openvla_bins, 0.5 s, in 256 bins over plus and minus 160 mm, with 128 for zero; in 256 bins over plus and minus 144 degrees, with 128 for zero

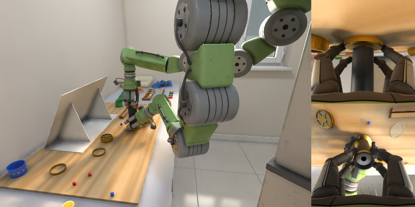R -126 8 900, 2 94 34, 16 -34 93, 26, tips 20 -19 145, 18 23 145, -18 23 145, -18 -19 145. L -131 111 943, -64 44 63, -56 30 -77, 80, tips 18 48 146, 18 -48 146, -18 -34 146, -18 33 146. Base. Camera 1260, -2 -94 -34

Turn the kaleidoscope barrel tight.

128 127 128 128 149 136 48 129 105 140 128 161 146 128 161 146 128 96 147 128 128 128 128 128 128 130 128 126 128 128 129 128 128 129 128 128 127 128 128 128 128
